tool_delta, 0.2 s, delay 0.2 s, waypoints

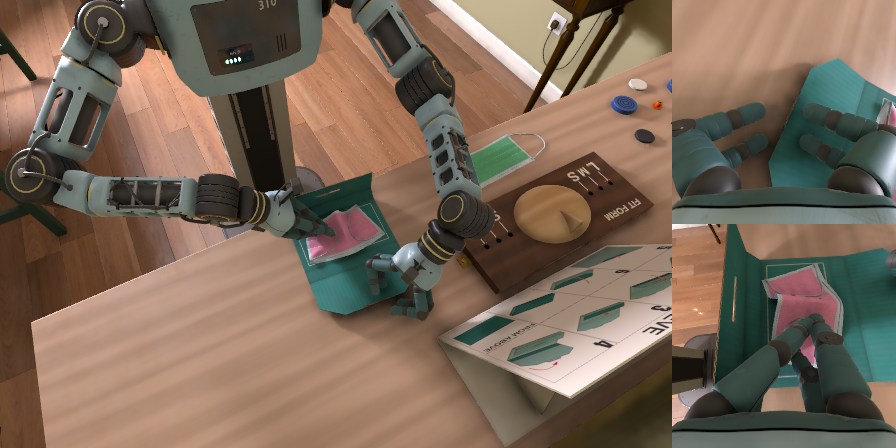R -42 682 422, 68 70 22, 32 0 -95, 0, tips 19 23 127, 19 34 141, -19 10 139, -19 -11 139. L 89 696 257, -55 74 -39, -71 -16 69, 32, tips 18 24 109, 19 -24 109, -19 -24 109, -19 24 109. Base. Camera 716, 0 85 52, 100 0 0

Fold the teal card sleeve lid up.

R493502506499499501500t500512490i500479499m500506501r500506500 L490517495499499499499t500500501i500500500m500500500r500499500 B500500500
